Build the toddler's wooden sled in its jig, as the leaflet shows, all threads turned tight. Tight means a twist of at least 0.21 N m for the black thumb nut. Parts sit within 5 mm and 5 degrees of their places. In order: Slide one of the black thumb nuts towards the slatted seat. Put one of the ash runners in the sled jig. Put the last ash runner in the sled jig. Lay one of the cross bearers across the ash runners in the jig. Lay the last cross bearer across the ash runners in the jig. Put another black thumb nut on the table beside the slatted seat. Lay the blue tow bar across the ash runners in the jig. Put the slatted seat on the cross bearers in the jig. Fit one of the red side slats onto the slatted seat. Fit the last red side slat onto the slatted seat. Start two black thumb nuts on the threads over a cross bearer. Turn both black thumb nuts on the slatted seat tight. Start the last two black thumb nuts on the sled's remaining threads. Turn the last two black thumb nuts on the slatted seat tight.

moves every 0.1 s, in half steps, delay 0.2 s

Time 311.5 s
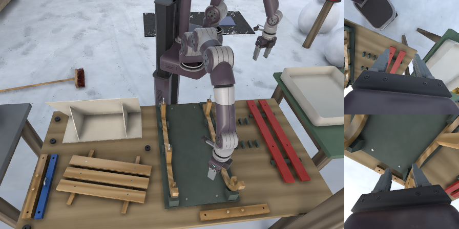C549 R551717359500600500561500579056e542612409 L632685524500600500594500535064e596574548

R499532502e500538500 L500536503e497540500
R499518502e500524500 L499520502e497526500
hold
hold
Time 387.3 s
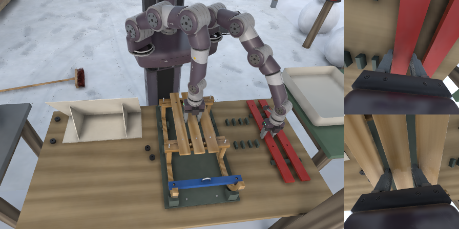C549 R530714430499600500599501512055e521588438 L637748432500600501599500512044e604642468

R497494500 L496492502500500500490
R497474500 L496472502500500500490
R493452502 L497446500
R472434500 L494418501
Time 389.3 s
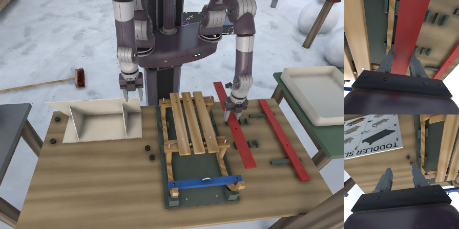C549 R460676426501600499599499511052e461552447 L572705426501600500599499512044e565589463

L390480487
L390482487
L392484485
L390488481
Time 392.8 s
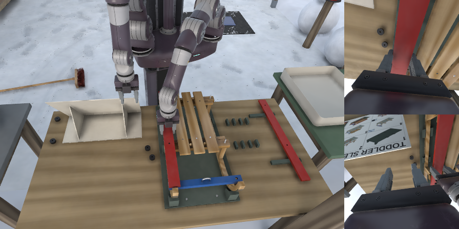C549 R458679426500600500599500511052e460554445 L500711408500600501599500512044e523608455

L502508504
L502508504
L500508503
L500506503
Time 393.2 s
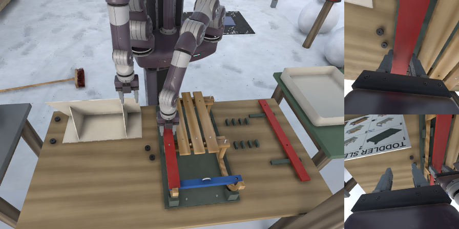C549 R458679426500600500599500511052e460554445 L500714408500600501599500512044e523610455

hold
L502498501
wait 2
L502500501500500500510
L502500501500500500509
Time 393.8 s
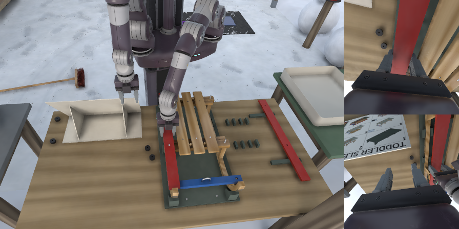C549 R458679426500600500599500511052e460554445 L500715408500600501599500512044e523611455

hold
hold
L502484504
L503460505
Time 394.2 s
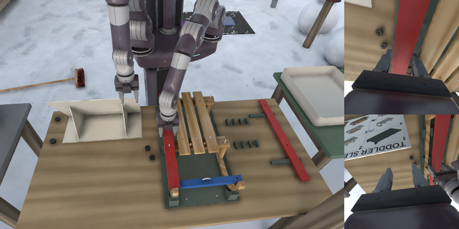C549 R458679426500600500599500511052e460554445 L500715408500600502599500512053e523612455

L519440508
L547430515
L575438519500500500511
L595462525
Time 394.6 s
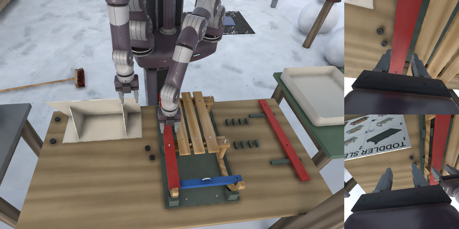C549 R457679426500600500599500511052e460554445 L503706409500600501599500512053e524605456

L606488528
L608504528498500499500
L610512526
L610516529
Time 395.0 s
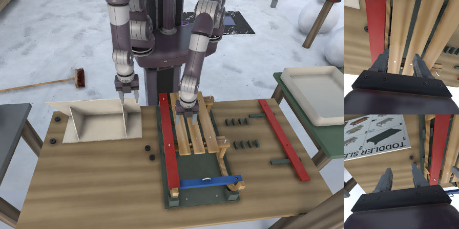C549 R458679426500600500599500511052e460554445 L526700414499600500599500512064e538591459

L612518530
L610518529
L610518529
L608518528
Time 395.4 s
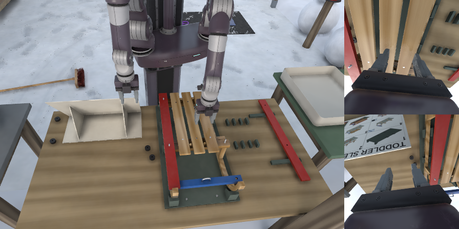C549 R458679426500600500599500511052e460554445 L548704420499600500599501512064e551589460

L610520529
L610518529
L610518529
L610518529
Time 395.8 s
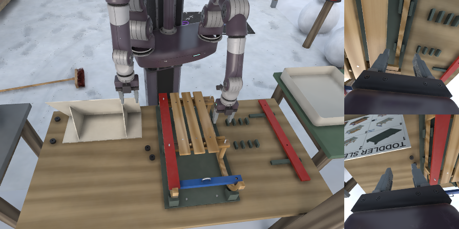C549 R458679426500600500599500511052e460554445 L571708425499600500599501512064e565591461

L610518529
L610518529
R500498503 L610518529
L608518528
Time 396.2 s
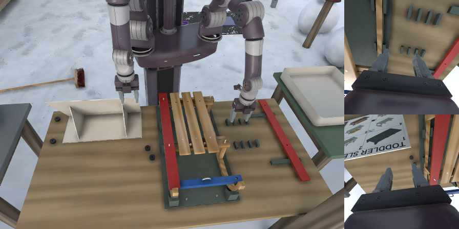C549 R458679426500600500599500511052e460554445 L594712430499600500599501512064e580594464

L610518529
L608518528
L608518528
L610520529
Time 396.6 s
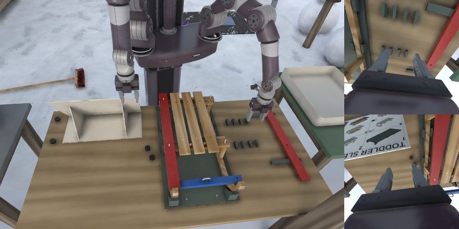C549 R458679426500600500599500511052e460554445 L616716436499600500599501512064e594600468

L608522528
L607528529
L601538527
L595554525
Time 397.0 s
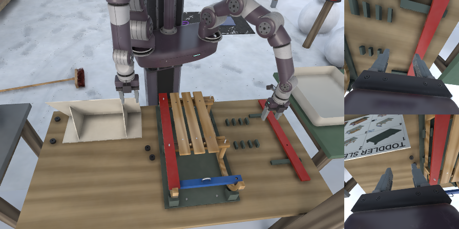C549 R458679426500600500599500511052e460554445 L639721441499600499599501512064e607610472

L578564521
L552570516
L528564510
L512546504
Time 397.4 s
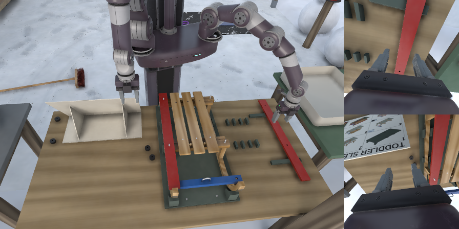C549 R458679426500600500599500511052e460554445 L655732445499600500599501512064e614624476

L503524502
L499508502500500497500
hold
hold
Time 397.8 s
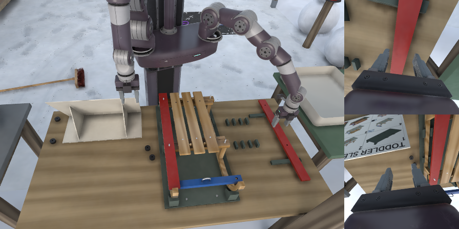C549 R458679426500600500599500511052e460554445 L657740445500600500599500512064e615637477

hold
hold
hold
L498498499
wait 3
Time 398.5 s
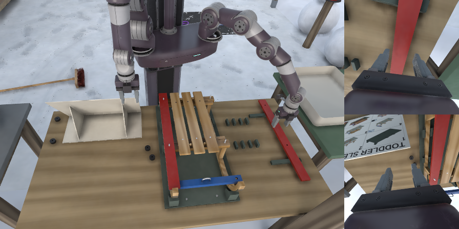C549 R458679426500600500599500511052e460554445 L657740445500600500599500512064e615637477

L495516496502500501500
L493534489
L493536492
L497528498
L497516500
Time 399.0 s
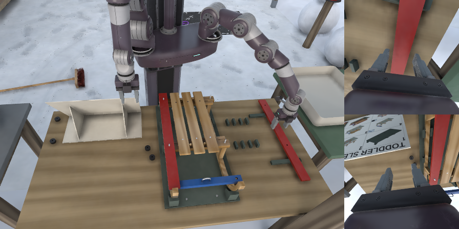C549 R458679426500600500599500511052e460554445 L656744444499600500599501512064e614643477

hold
hold
L499498502500500500460
L499498502500500500460
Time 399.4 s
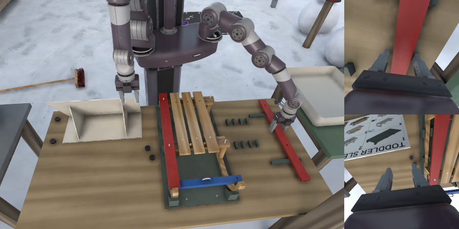C549 R458679426500600500599500511052e460554445 L656748443499600500599501512064e613649477

L499498502500500500460
L499498502500500500490
L496496502500500500490
L484484498500500500490
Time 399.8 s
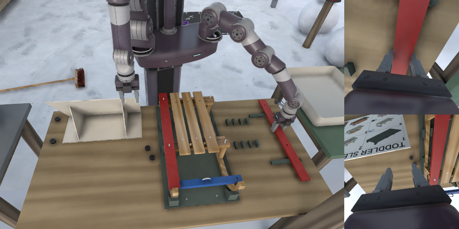C549 R458679426500600500599500511052e460554445 L656748443499600500599501512044e613649477

L467470494
L442456490
L416448487498500499500
L403444484
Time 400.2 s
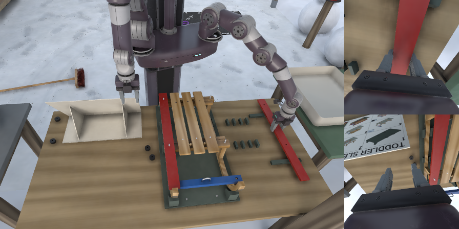C549 R458679426500600500599500511052e460554445 L652745442500600500599500512044e612637474

L400446484
L401448483
L404450482
L404452482
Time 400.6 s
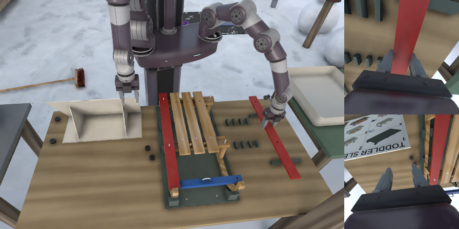C549 R458679426500600500599500511052e460554445 L632734439501600500599499512044e602618468

L403452484
L403450484
L404450482
L401450483
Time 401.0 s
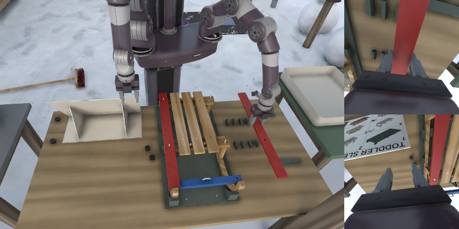C549 R458679426500600500599500511052e460554445 L612724435501600500599499512044e590605465

L401450483
L403450481
L401450483
L401454483
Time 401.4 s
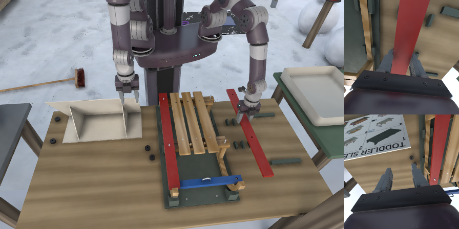C549 R458679426500600500599500511052e460554445 L591714432501600500599499512044e577594463

L401458483
L410470485
L426484487
L453500491498500503500
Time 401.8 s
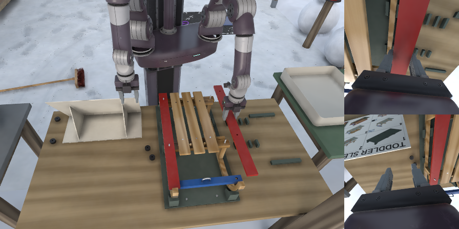C549 R458679426500600500599500511052e460554445 L571705428501600501599499512044e563587462

L478510495
L494510501
hold
hold
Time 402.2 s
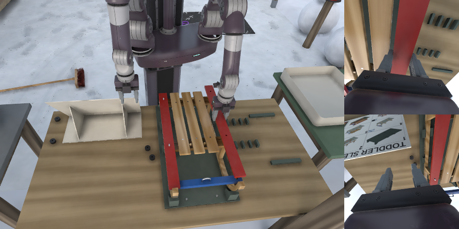C549 R458679426500600500599500511052e460554445 L562706426500600500599500512044e560588462

hold
hold
hold
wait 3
L504498501
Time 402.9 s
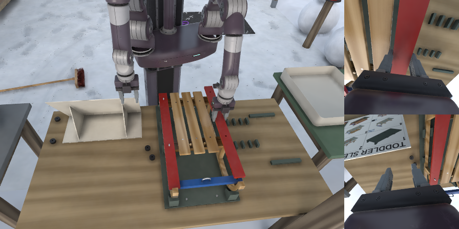C549 R458679426500600500599500511052e460554445 L562706426500600500599500512044e560589461

L507500498
L507502495500500500500
L505504497
L503506500500500500500
L502508501
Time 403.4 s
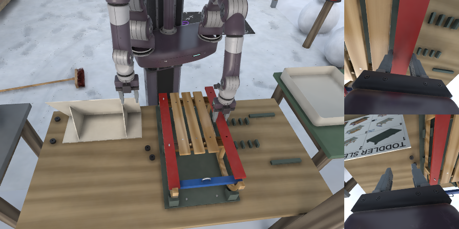C549 R458679426500600500599500511052e460554445 L563707425500600501599500512044e560590460

L499510502
L499510502
L500510503
L502508501
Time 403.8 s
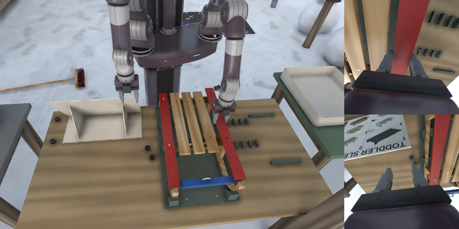C549 R458679426500600500599500511052e460554445 L563710425500600501599500512044e560592459

L500508503
L500508503
L500508503
L502508501
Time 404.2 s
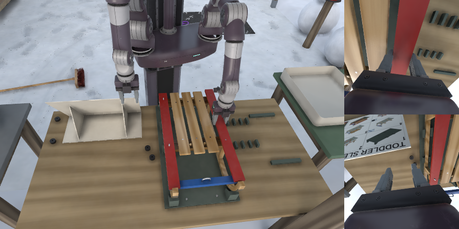C549 R458679426500600500599500511052e460554445 L563712425500600501599500512044e561594459

L502508501
L502504501
L500500503
hold
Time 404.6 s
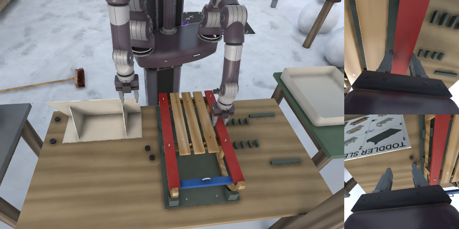C549 R458679426500600500599500511052e460554445 L564714425500600501599500512044e561596458

hold
L502500501500500500510
L502500501500500500509
hold
hold
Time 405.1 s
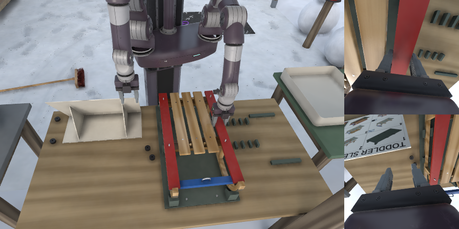C549 R458679426500600500599500511052e460554445 L564715425500600501599500512053e561596458

R499494502 L500492503
R494484501500494500500 L500468503500496500500
R486470499502486501500 L500448503500488500500
R478458498502476501500e498482542 L500440503500480500500
R476454498500472500500 L500448503500476500500
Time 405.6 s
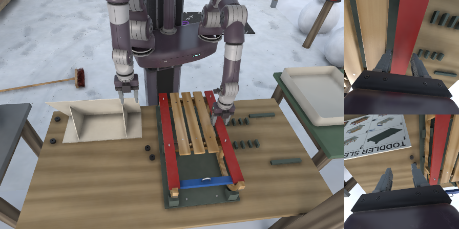C549 R457677426500600500599500514052e460552448 L564711425500600501599500514053e561591460

R480460499500478500500 L499470504500484500500
R484470498500486503500
R494486498500492503500
R500496500 L502500501
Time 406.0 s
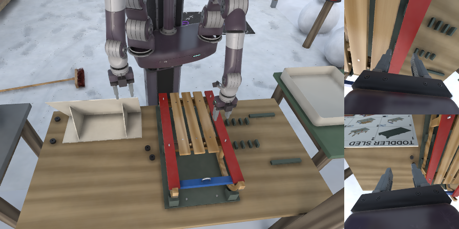C549 R452668425500600500595500531052e459549456 L563702425500600501596500527053e560586462

R500498503
hold
hold
hold
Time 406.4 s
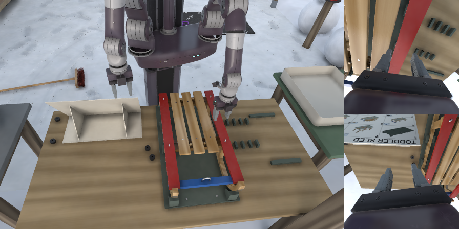C549 R452667424499600500594501533052e459548456 L564702425500600501596500527053e560586462

B498496500
L502498501 B494488500
B489476500
B484465500
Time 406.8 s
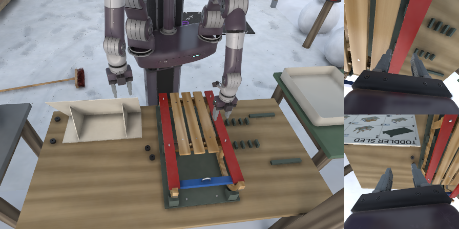C549 R451667424499600500595501533052e457548457 L563702425499600501596500527053e558586463

B480456499
B477449499
B474444499
B473441500
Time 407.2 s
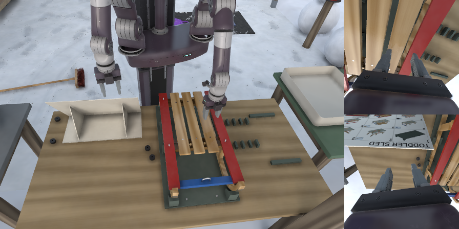C549 R433667426499600500595501532052e438548458 L545702426500600501596500526053e538586463

B473441500
B474443499
B476448499
B479454499
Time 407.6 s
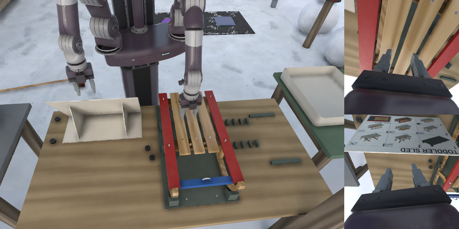C549 R405667427499600500595501532052e410548459 L517702427500600501596500526053e511586465

B483463500
R508496503500500500500 B488473500
B493484500
hold
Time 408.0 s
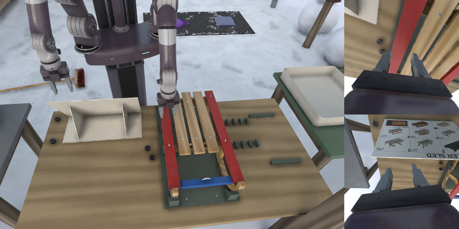C549 R384667428500600500595500532052e392548460 L496702428500600501597500526053e493586465

hold
R506498499
hold
hold
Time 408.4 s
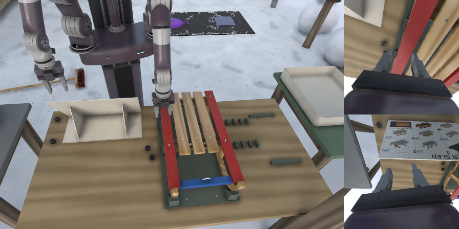C549 R383667428500600500595500532052e391548460 L495702428500600501596500526053e492586465

hold
hold
hold
hold
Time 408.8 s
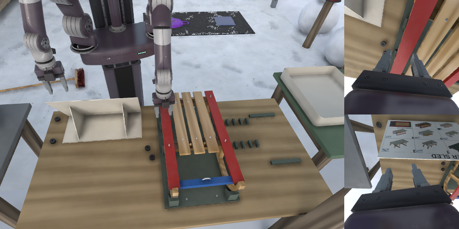C549 R382667428500600500595500532052e390548460 L494702428500600501597500526053e491586465

R480510489500482500500 L489512488500484500500
R455522477500464500500 L474522474500466500500
R440526473500452500500 L460522463498454499500
R436522475499444502500 L451518459497448500500
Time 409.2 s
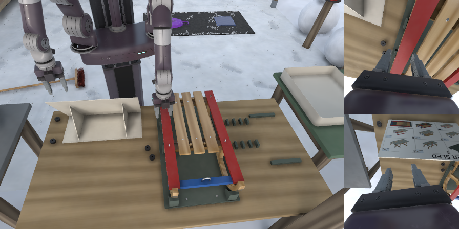C549 R380669426500600500592500540052e387551456 L493704426500600501594500534053e490589463

R437512483499438502500 L449512462497444500500
R438502491499436502500 L452508464497444500500
R440498495499438502500 L456516465497444500500
R443500495499438502500 L461532466499448502500
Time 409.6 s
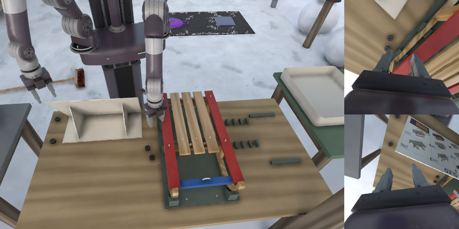C549 R367673421500600500567500574052e379554451 L483708417500600501574499567053e483595459

R450516496500438503500 L470560474499460502500
R457534496500438503500 L484586485499474502500
R471550498499438502500 L493598492497488500500
R484562500499440502500 L497596498497496500500
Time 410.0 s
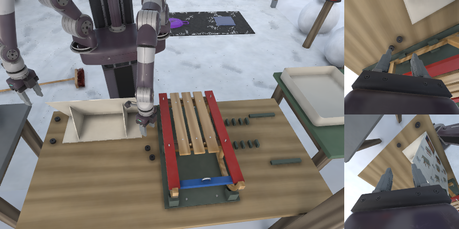C549 R355675419500600500528500596052e372559448 L475718411500600501548499588053e479609454

R490574503499444502500 L499586502
R492584504500454500500 L502568501
R493596502500474500500 L503548502
R496608502499490502500 L502528501
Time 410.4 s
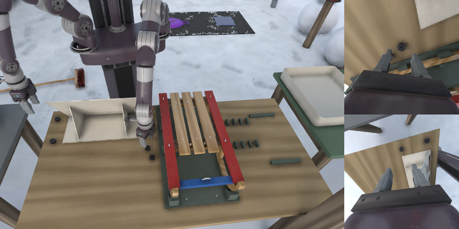C549 R351690418500600500485500599052e364570440 L474737410500600501544499590053e479626451

R499612502 L502512501
R499610502
R500610503
R502610504
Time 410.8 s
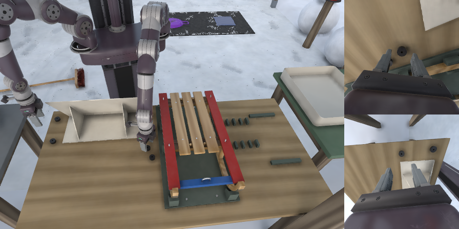C549 R350710418501600500477500597052e359585432 L474743410500600500545499589053e479629451

R502600501
R502584501 L500498503
R503558502
R503534502
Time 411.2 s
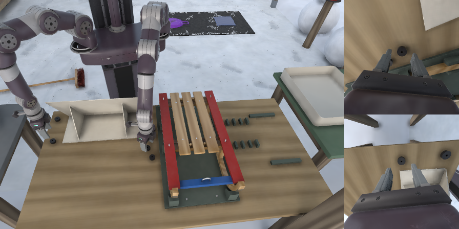C549 R350736418500600501477499597052e354611426 L474743410500600500545500589053e479629451

R500514503
Re507508508
R502498501
Re507502508
